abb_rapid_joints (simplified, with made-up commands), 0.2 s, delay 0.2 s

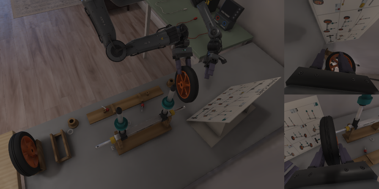R joints 46 3 -80 96 -29 -109 -65, 476 65 213, 77 -26 -58, -27 -96 7, 44. L joints -3 44 -17 91 -27 18 -57, 514 253 117, 67 -69 -27, 24 -14 96, 44. Torso joints 575. Base. Camera 853 -444 885, -45 30 -84, 49 87 4
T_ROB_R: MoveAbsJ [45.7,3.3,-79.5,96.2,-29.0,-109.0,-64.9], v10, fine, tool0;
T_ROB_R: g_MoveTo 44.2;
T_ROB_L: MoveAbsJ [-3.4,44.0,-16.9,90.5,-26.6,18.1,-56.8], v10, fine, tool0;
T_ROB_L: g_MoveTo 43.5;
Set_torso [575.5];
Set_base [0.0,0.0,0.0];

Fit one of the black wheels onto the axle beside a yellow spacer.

T_ROB_R: MoveAbsJ [54.0,-0.9,-84.2,80.5,-28.9,-101.8,-62.9], v400, fine, tool0;
T_ROB_R: g_MoveTo 34.2;
T_ROB_L: MoveAbsJ [-3.5,44.1,-16.8,90.6,-26.7,18.1,-56.7], v20, fine, tool0;
Set_base [0.0,-0.2,0.0];
